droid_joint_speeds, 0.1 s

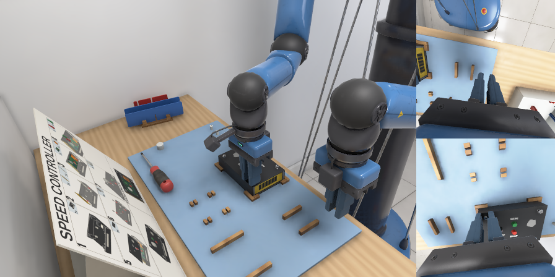R joints -32 13 90 0 -103 -150, 446 17 61, -1 0 -100, 4 -100 0, 15. L joints -1 -5 118 0 -113 0, 391 213 95, 0 0 -100, 1 100 0, 12. Torso joints 730. Camera 774 460 566, -37 -73 -57, -85 52 -10

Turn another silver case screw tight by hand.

[0.00, 0.01, -0.04, 0.00, 0.02, -0.02, 0.94, 0.00, 0.00, 0.00, 0.00, 0.00, 0.00, 0.87, 0.000]
